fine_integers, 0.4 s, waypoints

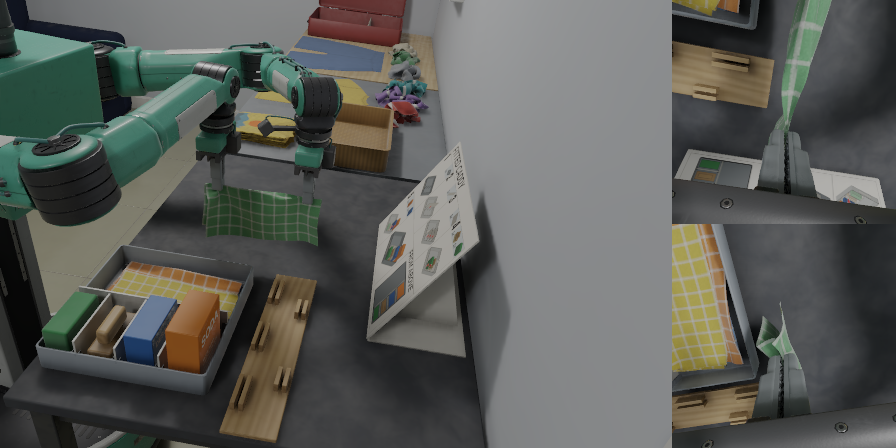R 486 48 994, 1 0 -100, -13 99 0, 2. L 673 71 997, 1 0 -100, -13 99 0, 2. Base. Camera 911 -822 1523, -16 83 -53, 96 26 11
48576,4847,99450,-2082,31219,27,176,67284,7068,99686,-2111,31260,0,201,0,0,0

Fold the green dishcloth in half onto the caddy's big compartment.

45480,-649,99469,-2086,31263,-18,0,64185,1480,99600,-2117,31350,50,0,3,-1,-2
